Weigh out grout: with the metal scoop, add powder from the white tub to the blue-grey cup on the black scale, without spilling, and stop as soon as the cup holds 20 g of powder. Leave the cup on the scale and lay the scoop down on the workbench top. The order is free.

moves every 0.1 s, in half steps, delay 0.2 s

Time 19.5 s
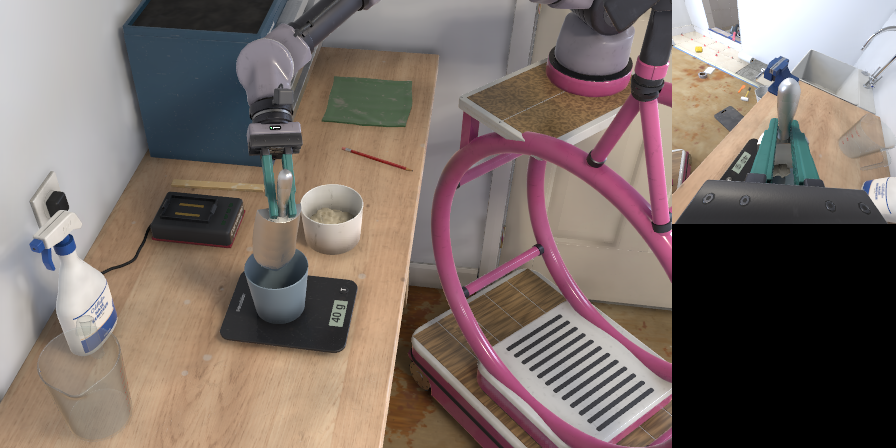C542 R475699479512553416403488478016e538649598

hold
hold
hold
R497496505497504497500
R492496512492506492500
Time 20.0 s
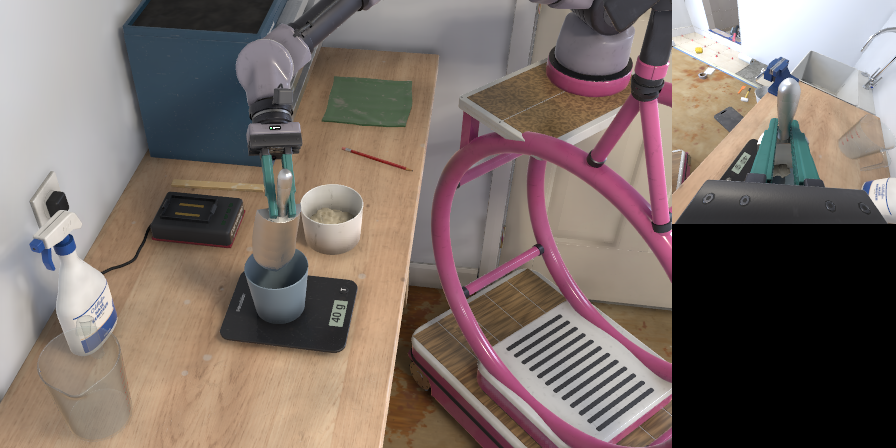C542 R475699479512552416403488478016e538649598

R486496520484508485500
R483494524479510480500
R478494530475508479500e471538552
R478494532475504479500e470550548
R478498532475502479500
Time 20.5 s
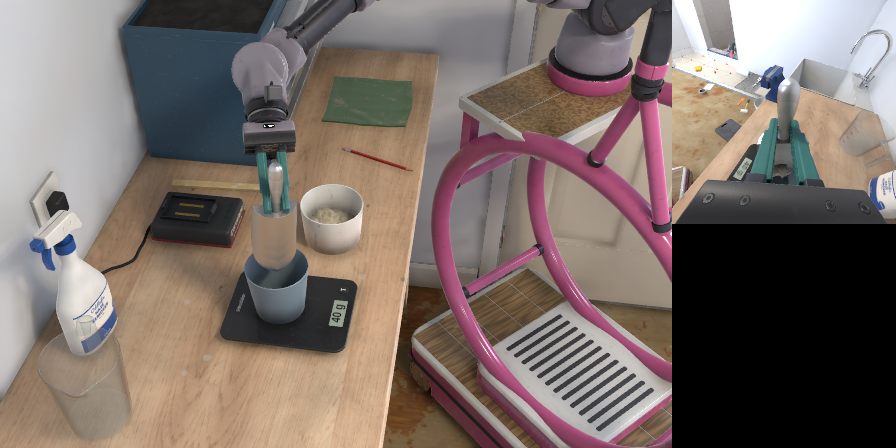C542 R471698483512540409401497486016e533653607

R480496531475500481500
R485500526478500484500
R490500519485500487500
R498498509492500494500
R501496504
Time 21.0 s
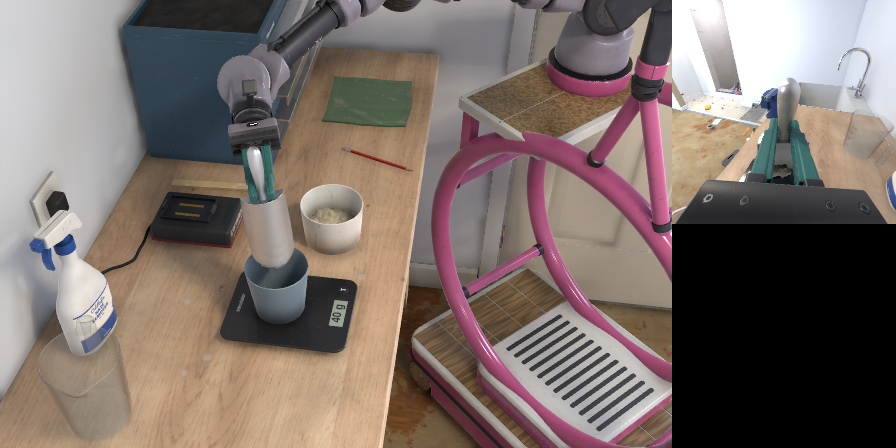C542 R466698491516518403402511486016e528666615

hold
hold
hold
hold
hold
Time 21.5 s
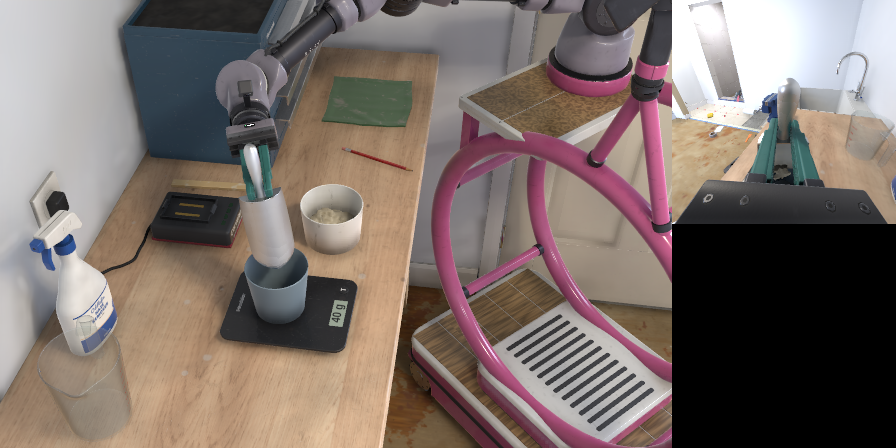C542 R465698492516516403402512486016e528667615

hold
hold
hold
hold
hold
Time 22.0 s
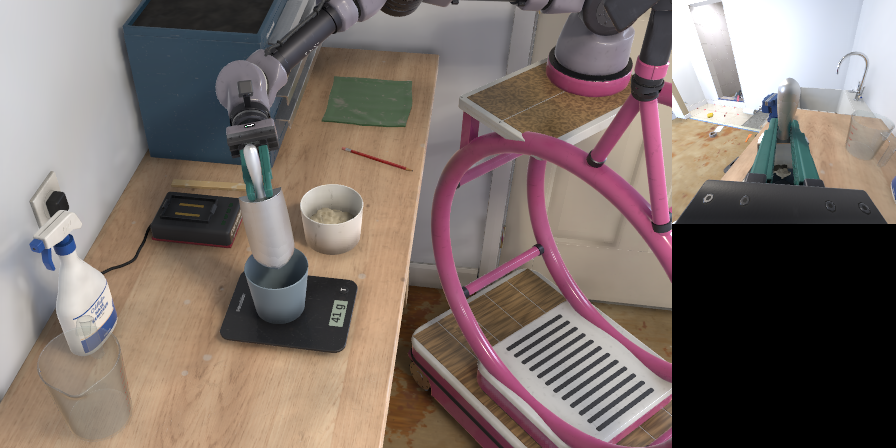C542 R465698492516516403402512486016e528667615

hold
R497498507492500494500
R493502514487500489500
R485506524480500484500
R484506528475500481500
R484508528477500481500
R490506519482500486500
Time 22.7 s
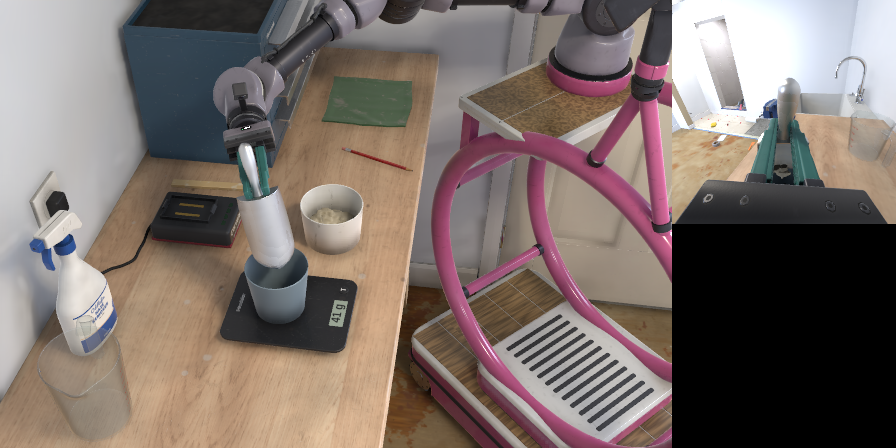C542 R463700495517504402403520484016e526676617

R498502509
hold
hold
R502496500
hold
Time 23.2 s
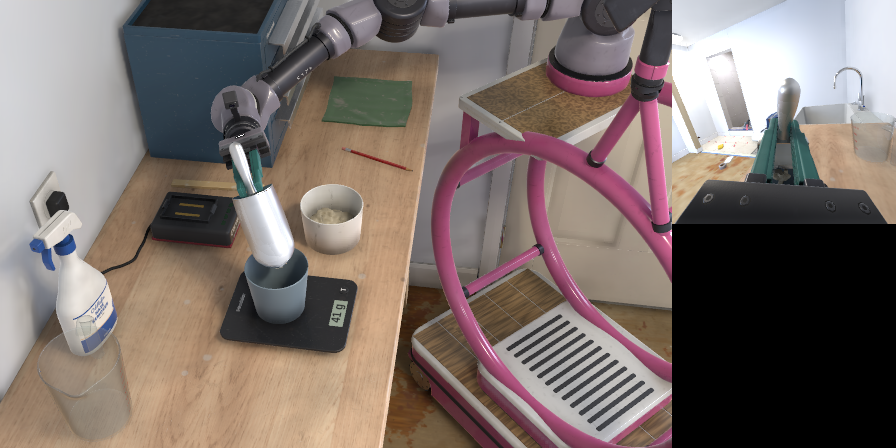C542 R461701499517493402405526482016e525682618

hold
hold
hold
hold
hold
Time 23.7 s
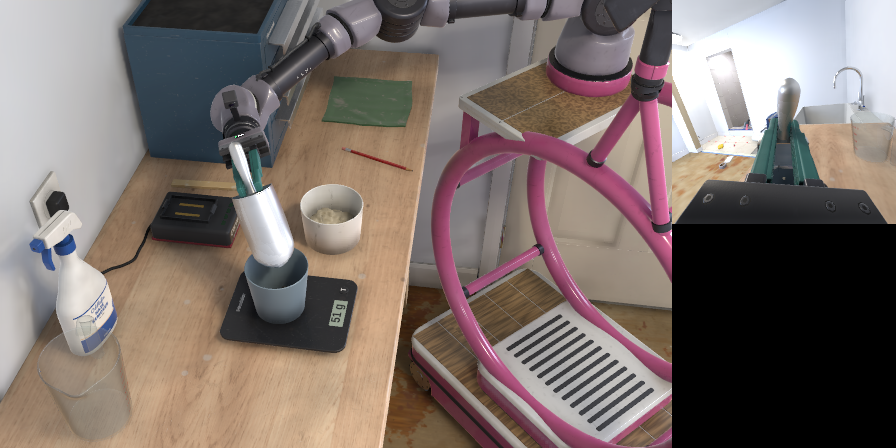C542 R460701499517493402405526482016e525682618

hold
hold
hold
hold
R508490492505498505500
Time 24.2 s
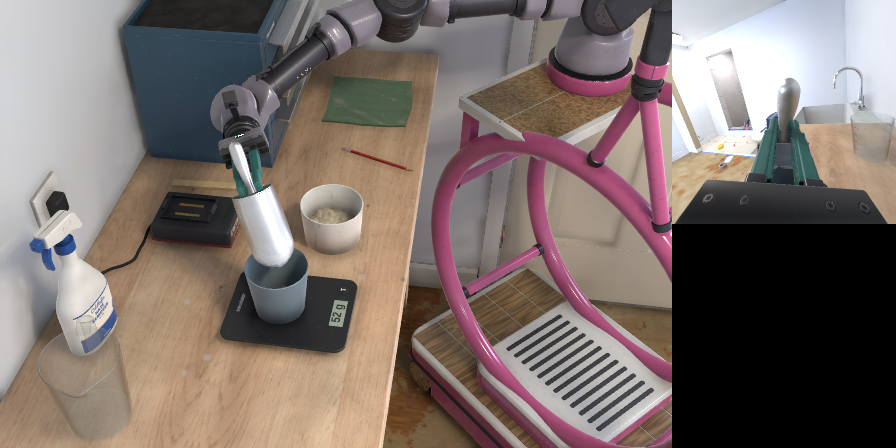C542 R460701499517493402405526482016e525682618

R515484484510498510500
R521478475518498518500
R524478470526496523500
R529474463528496524500
R529478463528496524500
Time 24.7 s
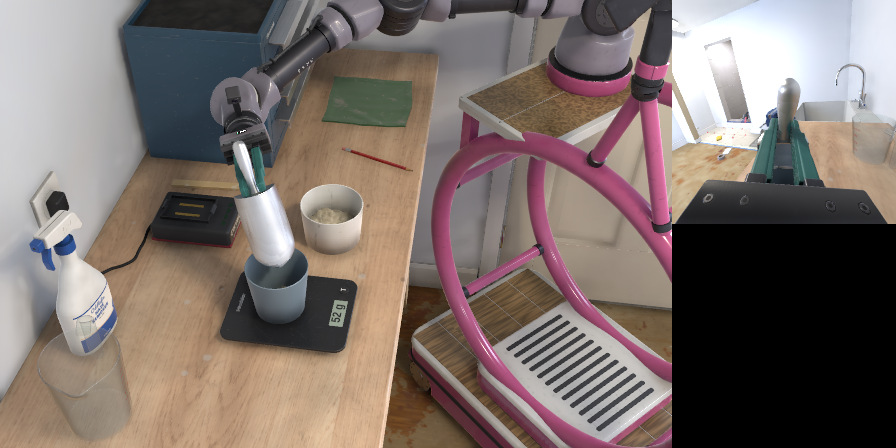C542 R463698495519504402403519482016e527672615

R529482465529496526500
R531484464529496526500
R532486470528494524500
R536490479528492524500
R542494497528486522500
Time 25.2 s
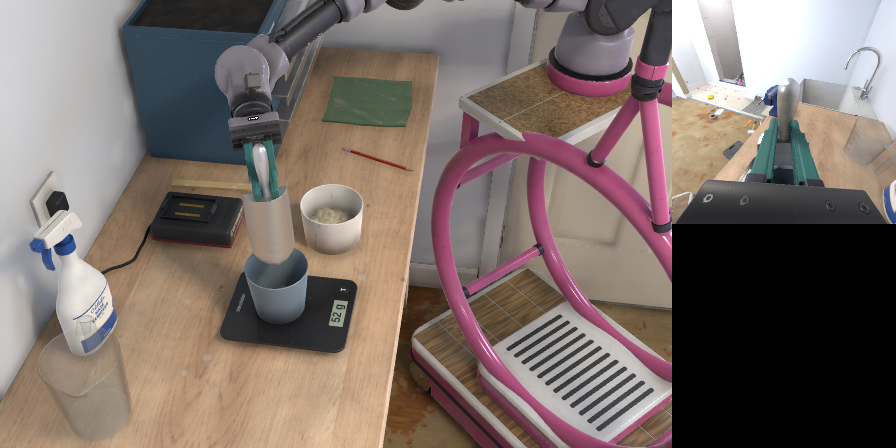C542 R470694486518533407402501481016e533656605

R549496518527480519500
R553498543524476515500
R559502561521472512500
R559502573520468508500
R561504579520466506500
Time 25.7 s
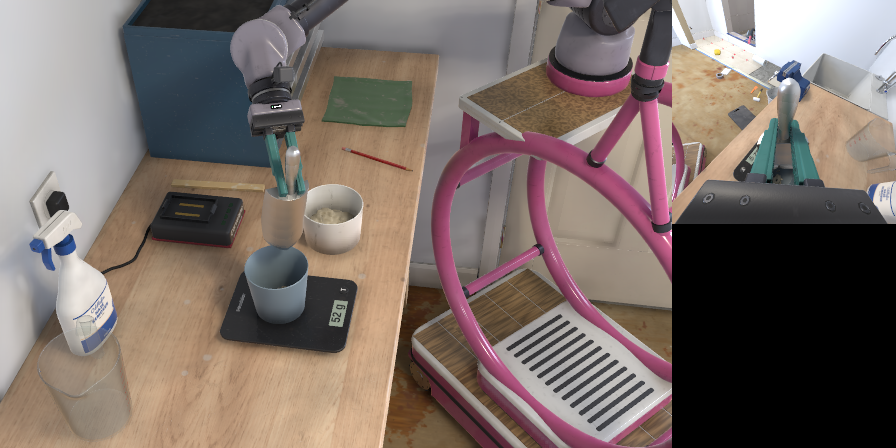C542 R482694490524557421407490464016e539641605

R564504582520466506500e509464531
R564508584517466504500
R561520587515466503500
R557534588514468499500
R547554582509474494500
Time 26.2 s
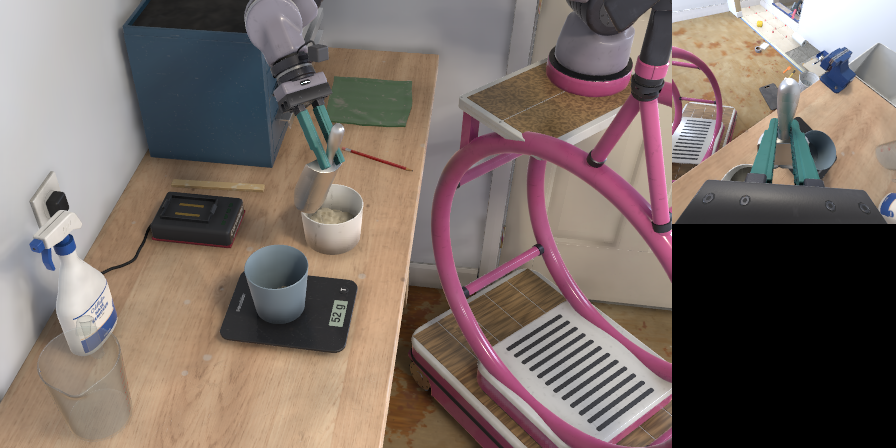C542 R497696510541570442422493438016e542631613

R532574569502480489500
R513592546495488487500
R499596523491496488500
R498580509
R501554504
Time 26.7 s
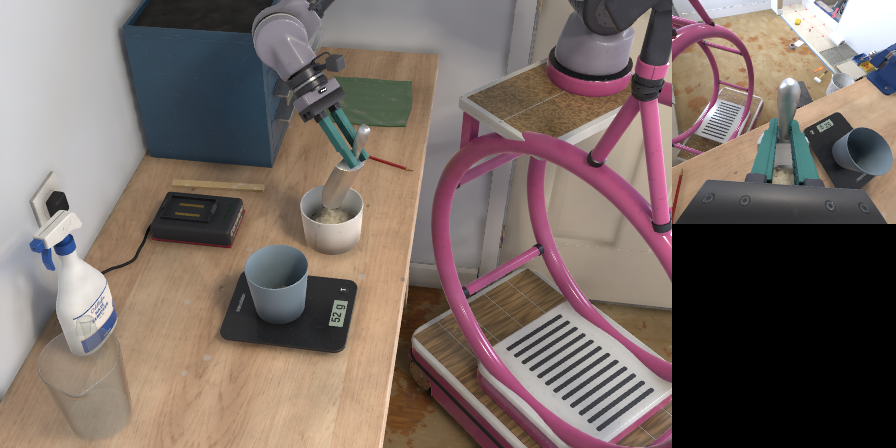C542 R505715527555568452434500425016e536639620

R504540499503500503500
R502538500505500505500
R504528499509500512500
R504518499515500519500
R504514499520500524500
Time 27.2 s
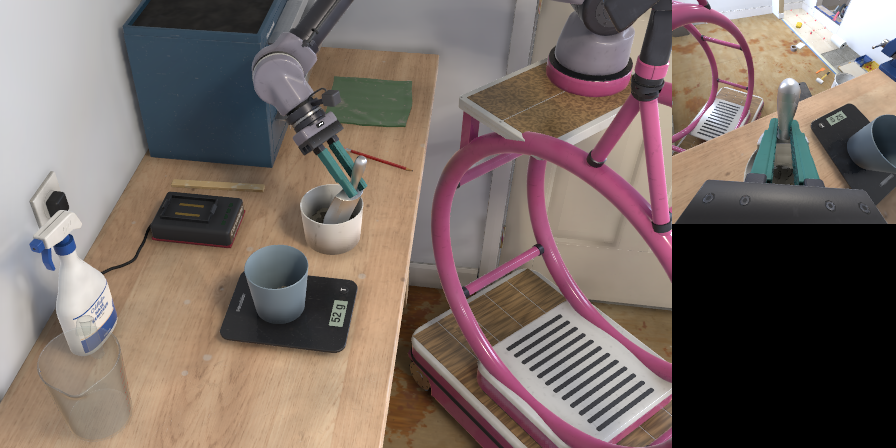C542 R505729528555568452434500425016e534643619

R502514500520500524500
R502514500520500524500
R503514497520500524500
R511508493520500524500
R516504488517500523500e533464466
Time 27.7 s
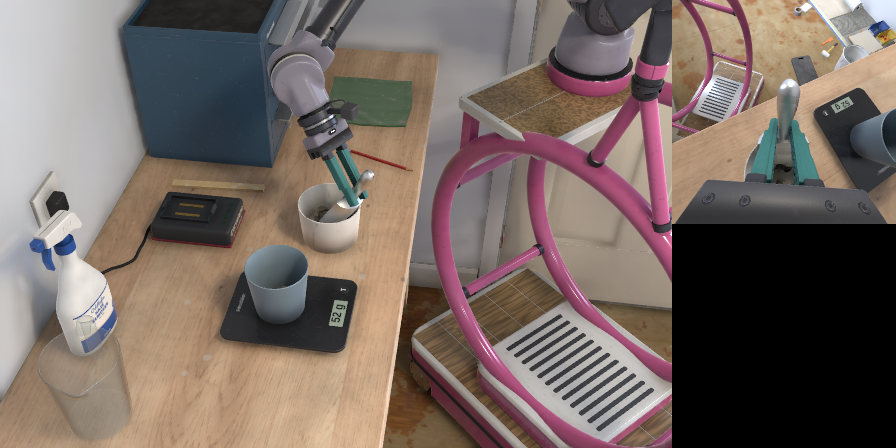C542 R505733528539585465434499425016e541633611

R521498485517500523500
R520496487519500522500
R519492485519500522500
R518490488517500521500
R514488491514498517500
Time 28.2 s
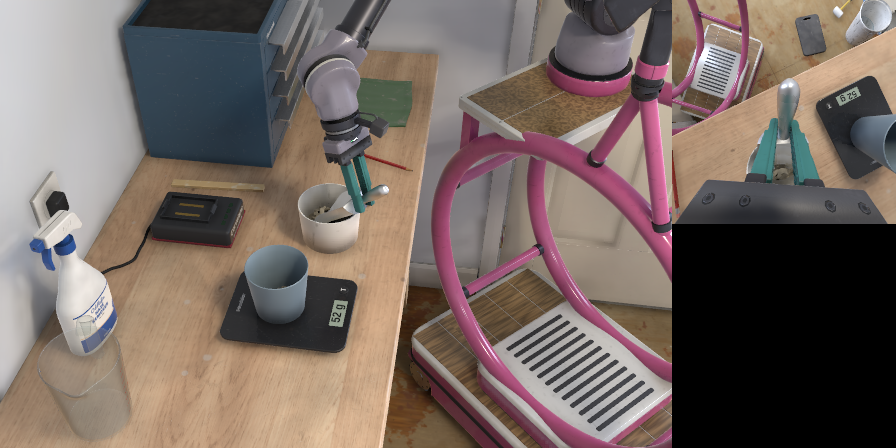C542 R508734525520596481435499424016e551623600

R509490494511500514500
hold
R504496499503500503500
hold
hold
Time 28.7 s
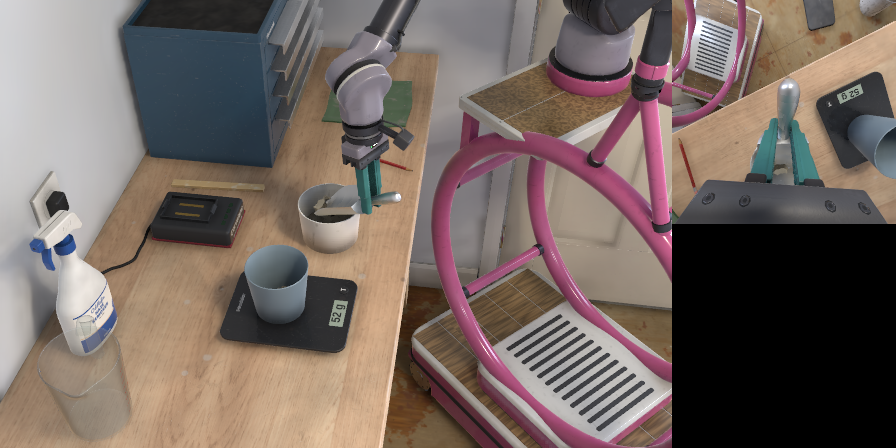C542 R510733523509599490435498424016e558619594

hold
hold
hold
hold
R506484501504498507500
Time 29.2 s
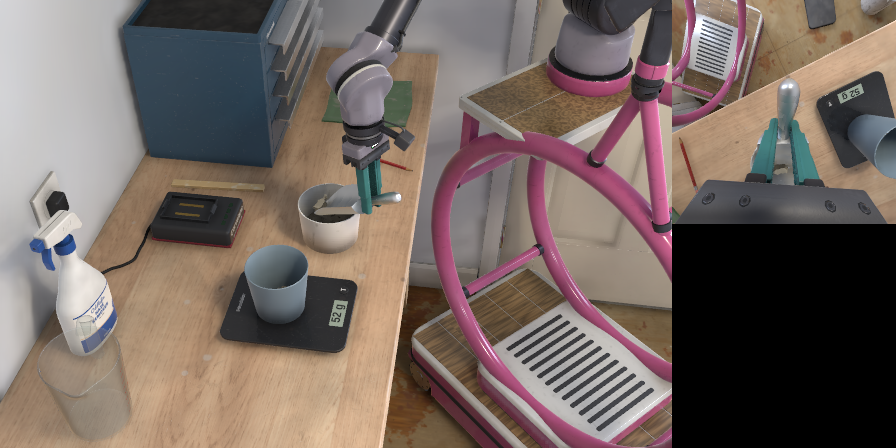C542 R511733523509599490435498424016e558619594

R510470498507494515500
R513450483511488520500
R507442466511484522500
R498440437506478519500
R488452412501474514500
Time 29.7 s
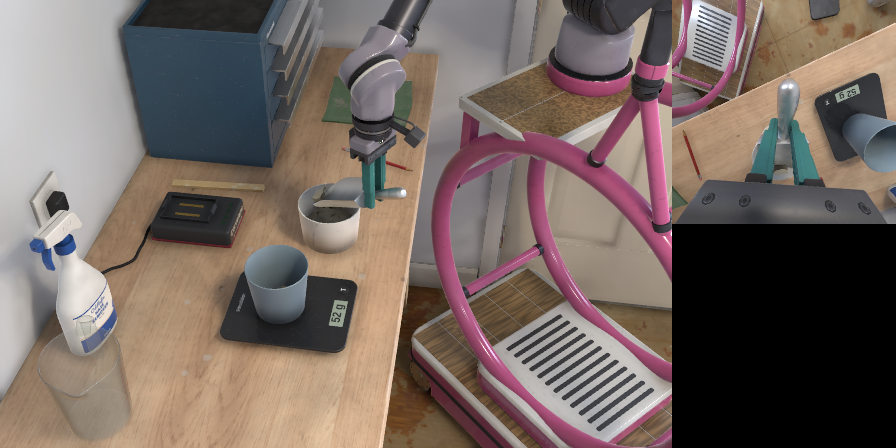C542 R512726521498600496440496420016e566614589

R483472397498472511500
R480490392496472509500
R475502391494476508500
R474506393493480506500
R473498406487492499500
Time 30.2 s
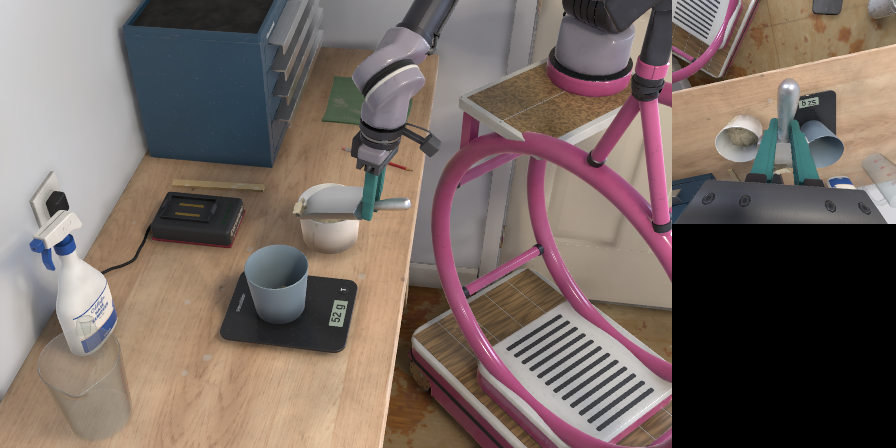C542 R507718496489599494461491408016e566626575

R472488422479506490500
R472478447474518485500
R478476464476524483500
R479472478476526483500
R480474482478524482500
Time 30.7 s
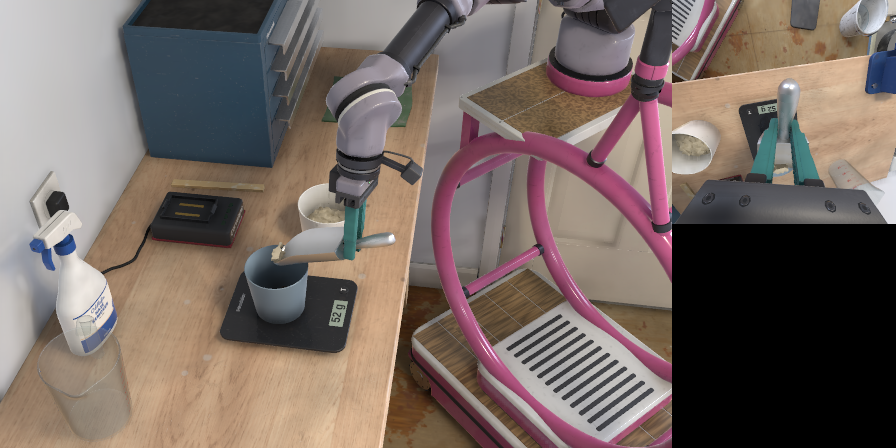C542 R500716476495598480458479412016e560643567

R478474486478524482500
R477476489478526482500
R475474491478526482500
R474476494478524482500
R474476496478524482500
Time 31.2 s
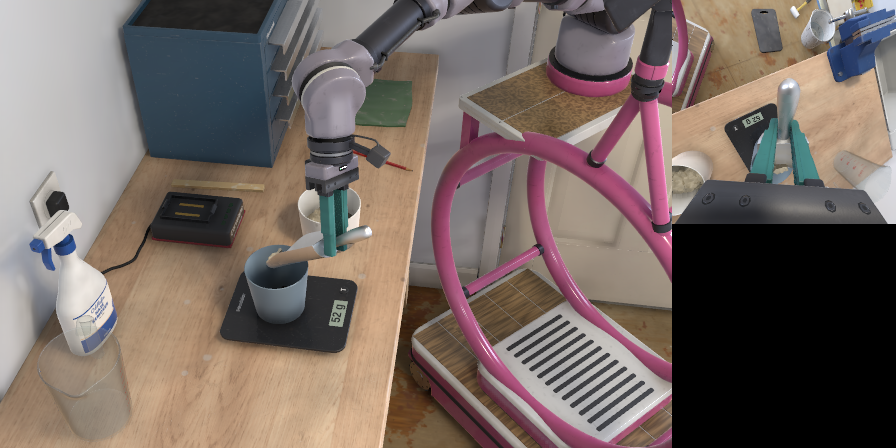C542 R494710472503592460435472429016e554647572

R473476500477524481500
R474476504475522481500
R471476509475522481500
R474476512475520479500
R474480514476518477500
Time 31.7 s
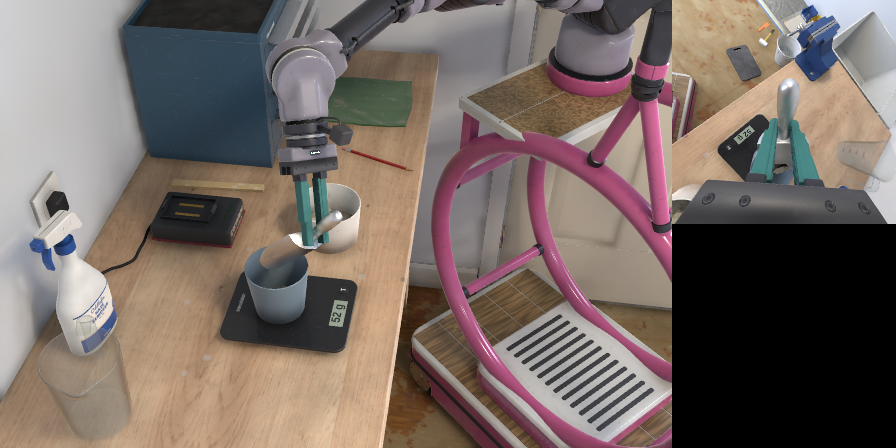C542 R486704472508580441417472451016e547647581

R473482518474516477500
R474482520475516479500e464512559
R473484527474516477500
R473486527474516477500
R474488529474514477500
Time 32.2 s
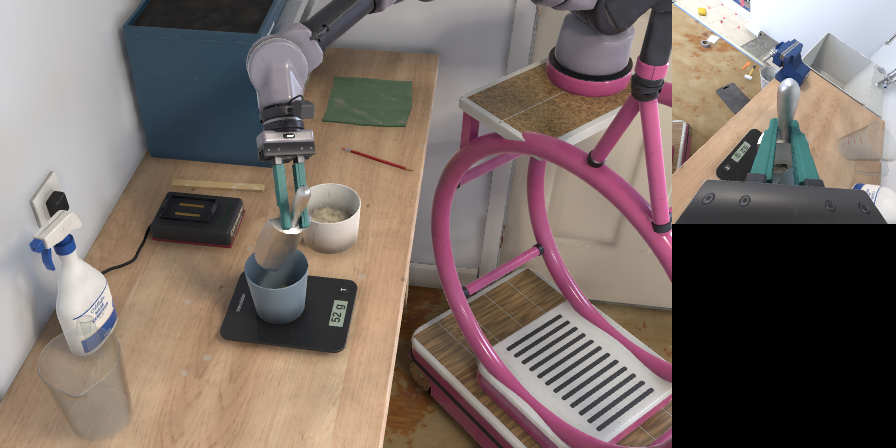C542 R478700476511563423406482471016e538650595

R476490530472512478500
R475494532472510476500
R475494534472508476500
R475496534472504476500
R477498536472502476500
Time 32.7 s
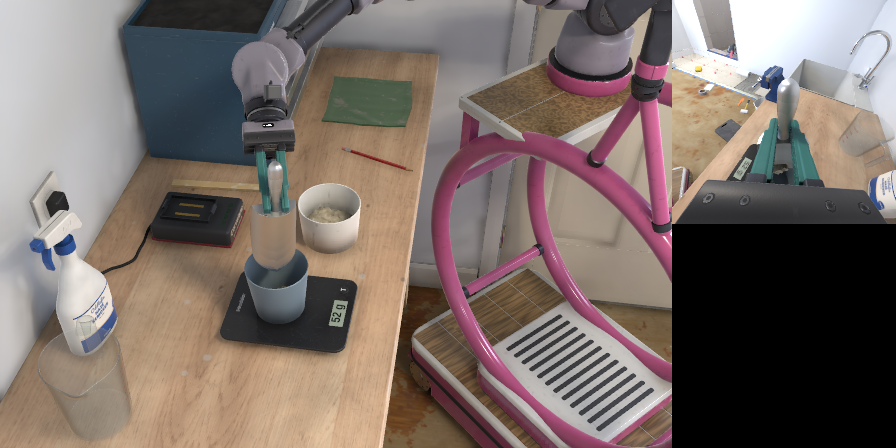C542 R471698484513539409401498485016e531658610

R477502536470502476500
R478504538470502476500
R479506535470500476500
R479508533470500476500
R481514533470500476500
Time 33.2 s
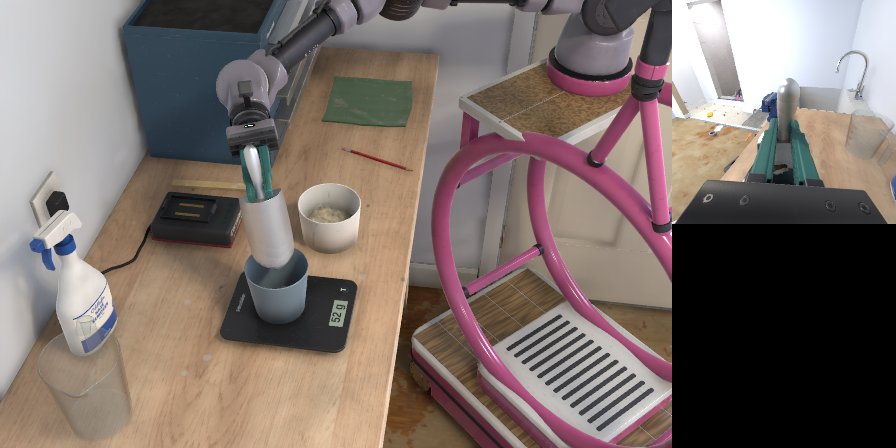C542 R464699494516511402402516486016e526675619

R480516531472500476500
R485514526477500481500
R492510518482500486500
R498502509
hold
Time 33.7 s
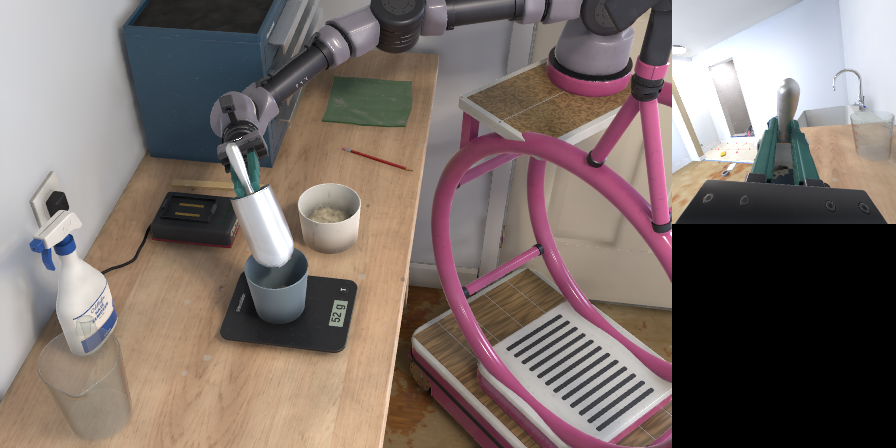C542 R459703502516484403407531480016e525691619

R504496499498500500500
hold
hold
hold
hold
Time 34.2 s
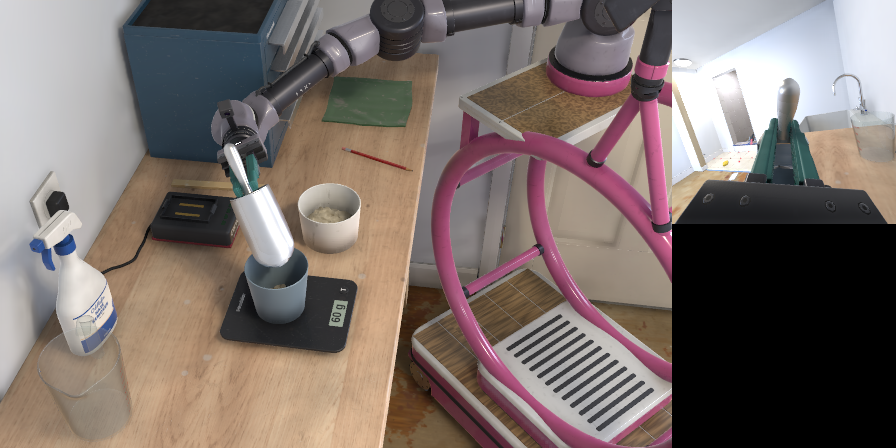C542 R458704502515481403408533479016e525693619

hold
R504496499
hold
hold
R502496500
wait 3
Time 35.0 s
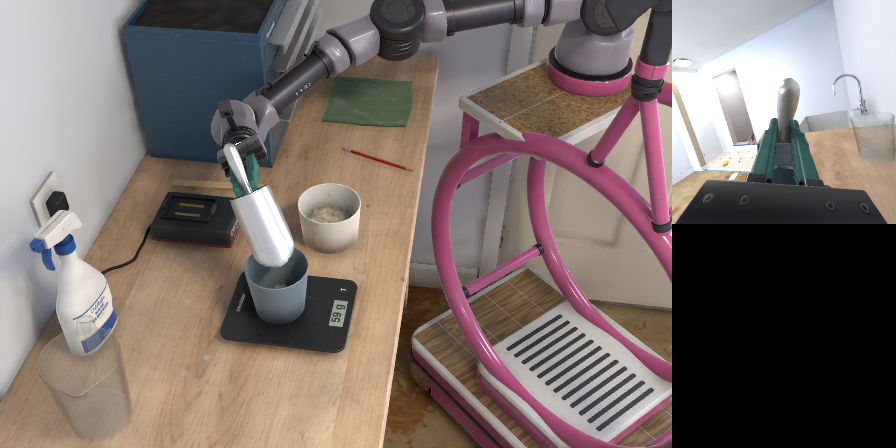C542 R458703502516481403408533479016e525693618

R502496502502498498500
hold
R504496499500500500500
hold
hold
R507490494505500505500
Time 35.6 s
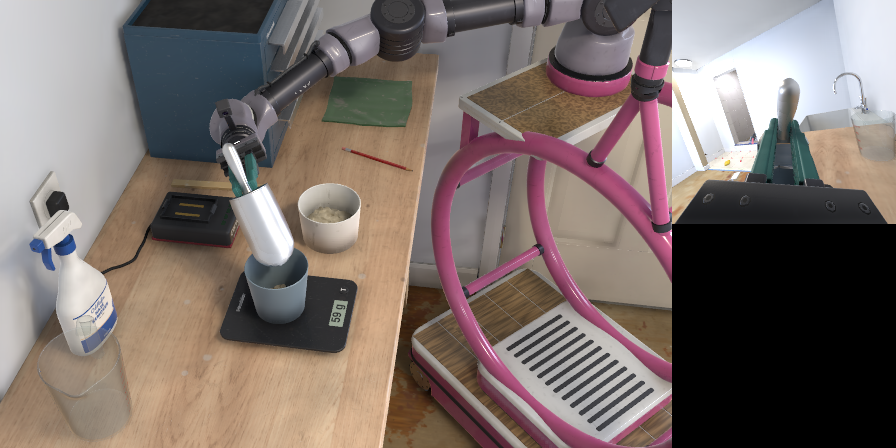C542 R458703502516481403408533478016e525692618

R511482485513498511500
R517474476520496518500
R524472468526496523500
R527472465527498527500
R527472467529498526500
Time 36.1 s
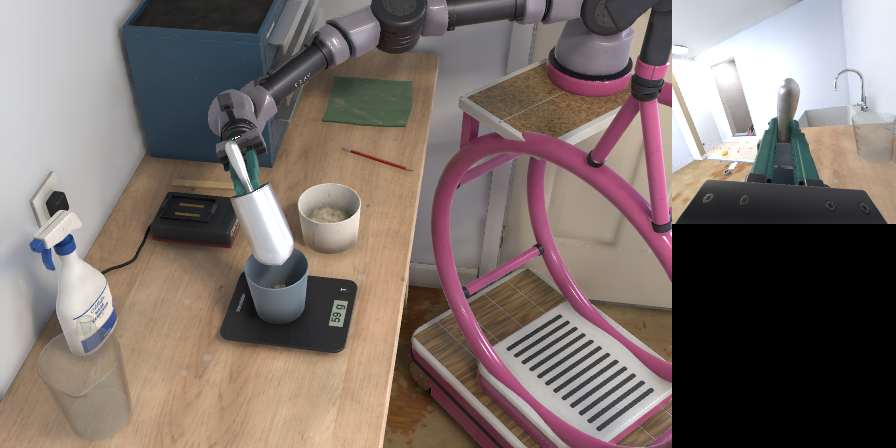C542 R460700498519493402406527480016e526682616

R527476467528496524500
R529478465529496526500
R531484464529496526500
R532484468529496526500
R533490472528494524500
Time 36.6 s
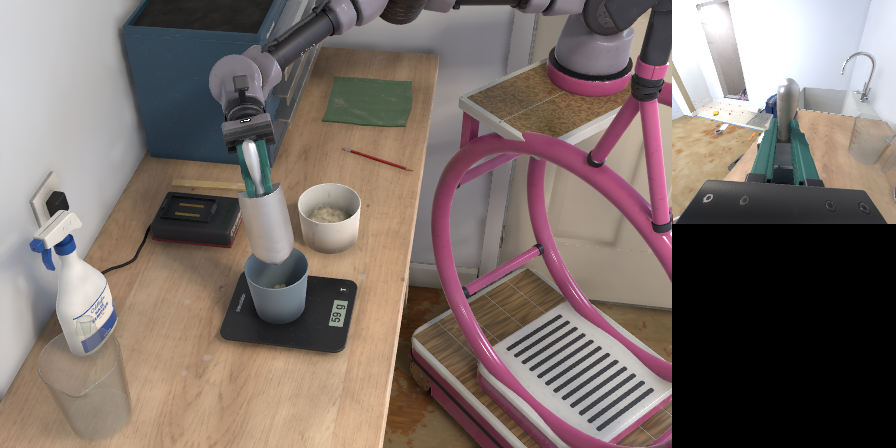C542 R467695489520523405402508482016e529664610

R536492479528490524500e524452470
R541494499526486523500
R546496520525482519500
R553500543524476515500
R556502559523470511500
